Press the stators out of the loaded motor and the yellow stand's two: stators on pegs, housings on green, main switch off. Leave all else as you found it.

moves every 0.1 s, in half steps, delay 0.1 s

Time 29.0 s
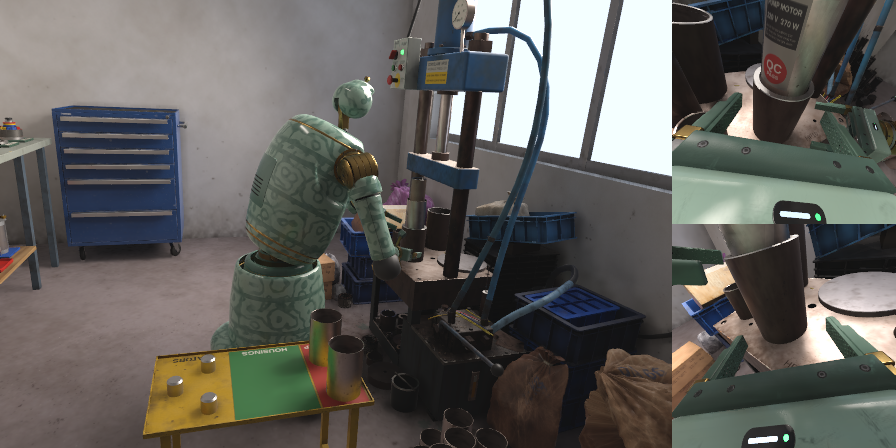C516 R584655705550522584586501449110e547629589 L579634731589531468466501406110e472593785

R524510547500500498500 L537518487
R523510549 L539518487
R523510549 L538516485
R523510549 L539516487
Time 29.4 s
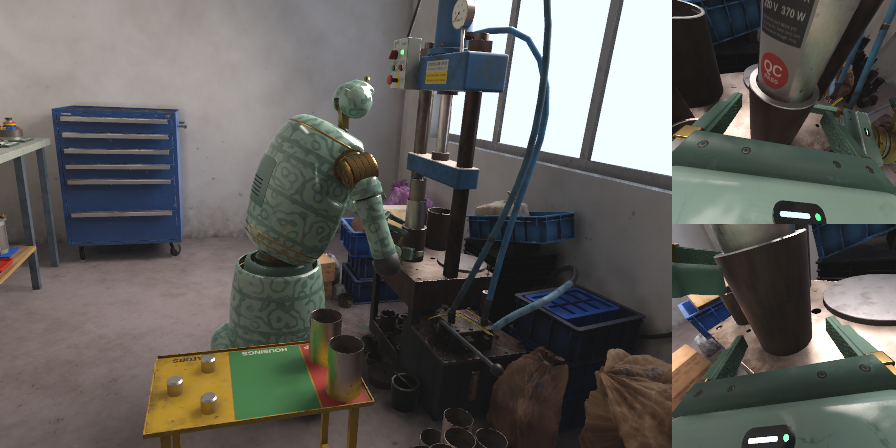C516 R589657716550521584586500449110e549629602 L588638728589531468466500406110e481599782

R522510547 L539518487500500502500
R522510547 L541516487
R522510544 L537516487
R517508540 L529514490
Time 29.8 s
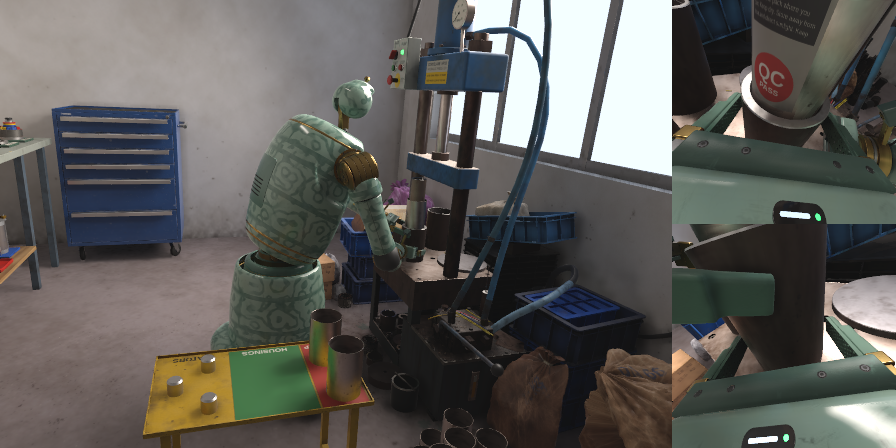C516 R594659725550521584586500448110e549629611 L595641725589532468466500406110e488601780

R509504525 L517508494
R501500510500498500460 L506502497500500500460
R498500502500498500460 L500500500500500500460
R494498503500498500490 L498498500500500500460
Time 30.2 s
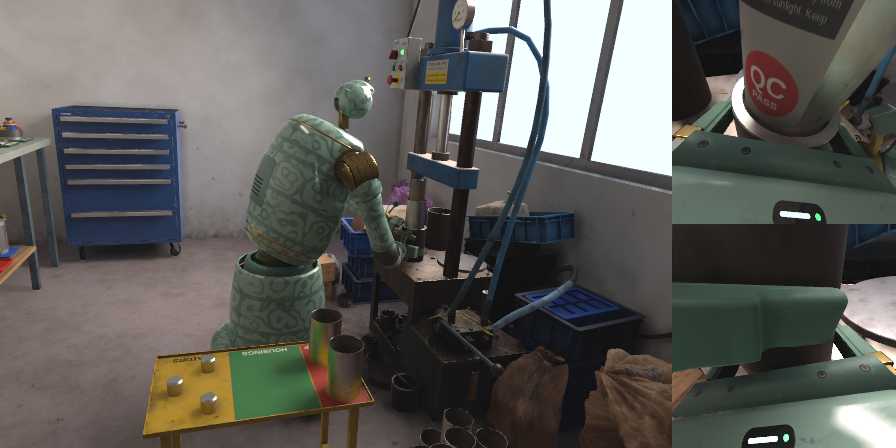C516 R597660730551521583585499448107e550628618 L600643724589532468466500406108e492603778

R494498503500498500490 L496498497498500500490
R494498503500498500490 L496498499498500500490
L496498499498500500490
hold
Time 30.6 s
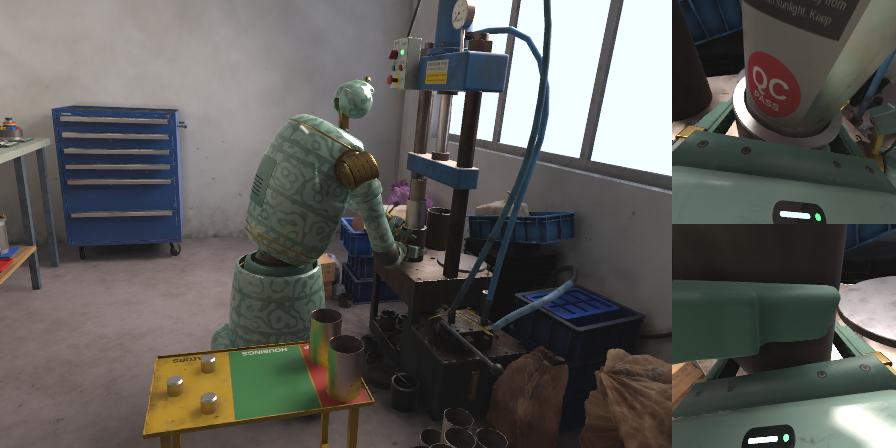C516 R597660730551521583585499448107e550628618 L600643724589532468466500406106e492603778

hold
hold
hold
R503492508 L504492501
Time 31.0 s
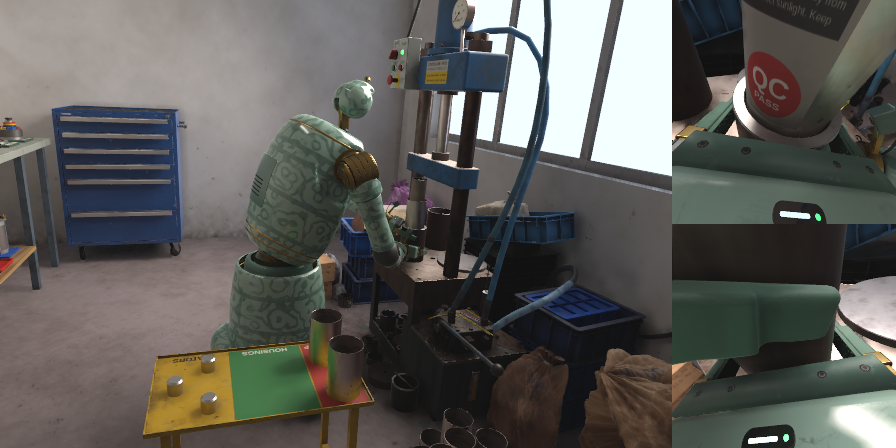C516 R597660730551521583585499448107e550628618 L600643724589532468466500406106e492603778

R511486511 L513486504
R522484513 L523484509
R528486516 L532484512
R532486516 L536484513
